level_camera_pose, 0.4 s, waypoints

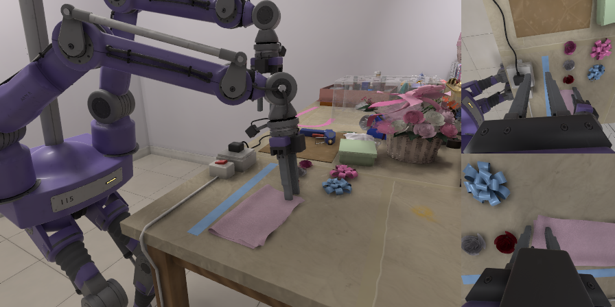R 132 313 580, 13 98 -16, -59 -5 -80, 28. L 97 154 800, 0 100 0, 84 0 -54, 28. Camera 1068, -1 34 94, 100 4 0
R533578395513598484441495420028 L524539450500600500584500446028

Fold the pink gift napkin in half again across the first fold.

R532580394512598484441494420000 L525539450500600500584500446028
